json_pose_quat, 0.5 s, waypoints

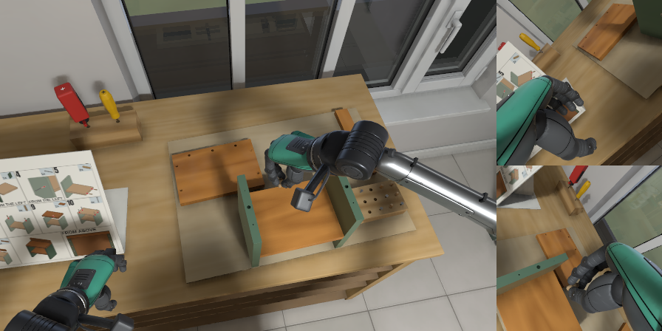R 587 -48 299, -1 0 -100, 82 58 -1, 0, tips 15 38 124, 24 54 126, 6 53 125, -10 40 65, -22 39 58. L 486 306 185, 0 0 -100, -97 24 0, 52, tips 15 -13 125, 20 -80 126, 4 -80 125, -13 -80 121, -27 -83 110. Base. Camera 304 85 880, 49 -11 -87, -21 -98 1
{"right": {"position": [0.587, -0.048, 0.299], "rotation": [0.004, -0.460, -0.888, 0.002], "gripper": 0.000, "thumb": [0.015, 0.038, 0.124], "index": [0.024, 0.054, 0.126], "middle": [0.006, 0.053, 0.125], "ring": [-0.010, 0.040, 0.065], "little": [-0.022, 0.039, 0.058]}, "left": {"position": [0.486, 0.306, 0.185], "rotation": [0.002, 0.615, -0.789, -0.001], "gripper": 0.052, "thumb": [0.015, -0.013, 0.125], "index": [0.020, -0.080, 0.126], "middle": [0.004, -0.080, 0.125], "ring": [-0.013, -0.080, 0.121], "little": [-0.027, -0.083, 0.110]}, "base": [0.000, 0.000, 0.000]}

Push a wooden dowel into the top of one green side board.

{"right": {"position": [0.584, 0.017, 0.255], "rotation": [0.003, -0.460, -0.888, 0.000], "thumb": [0.015, 0.039, 0.124], "index": [0.024, 0.053, 0.125], "little": [-0.021, 0.039, 0.059]}, "left": {"position": [0.486, 0.306, 0.186], "rotation": [0.002, 0.615, -0.789, 0.000], "ring": [-0.013, -0.081, 0.121]}}
